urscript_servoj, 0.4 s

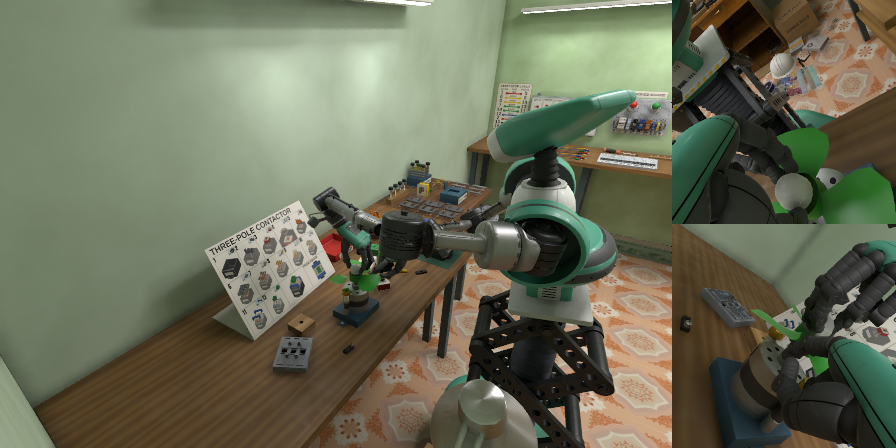R joints 43 25 -64 121 13 -56 35, 429 117 899, 30 29 -91, 63 66 42, 0, tips 33 78 94, 29 110 121, 5 40 64, -10 37 58, -22 37 55. L joints 105 28 -103 65 121 -115 -143, 496 181 972, 1 -1 -100, 100 -6 1, 27, tips 15 -24 124, 24 -67 126, 6 -66 125, -10 -40 66, -21 -39 59. Torso joints 242. Base. Camera 112 1028 1578, 42 -79 -44, -89 -45 -4
servoj([0.7588, 0.4417, -1.1231, 2.1060, 0.2258, -0.9732, 0.6104]) # right
rq_move(255) # right
set_thumb([0.033, 0.078, 0.094]) # right
set_index([0.029, 0.110, 0.121]) # right
set_middle([0.005, 0.040, 0.064]) # right
set_ring([-0.010, 0.037, 0.058]) # right
set_little([-0.022, 0.037, 0.055]) # right
servoj([1.8383, 0.4853, -1.7922, 1.1427, 2.1172, -2.0092, -2.5034]) # left
rq_move(182) # left
set_thumb([0.015, -0.024, 0.124]) # left
set_index([0.024, -0.067, 0.126]) # left
set_middle([0.006, -0.066, 0.125]) # left
set_ring([-0.010, -0.040, 0.066]) # left
set_little([-0.021, -0.039, 0.059]) # left
set_torso([0.242])
set_base([0.000, 0.000, 0.0000])

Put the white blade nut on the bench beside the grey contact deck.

servoj([1.8386, 0.4844, -1.7917, 1.1424, 2.1175, -2.0092, -2.5024]) # left
rq_move(228) # left
set_thumb([0.016, -0.039, 0.121]) # left
set_index([0.023, -0.058, 0.124]) # left
set_middle([0.006, -0.061, 0.123]) # left
set_ring([-0.010, -0.040, 0.063]) # left
set_little([-0.021, -0.039, 0.056]) # left
set_base([0.000, 0.000, -0.0003])
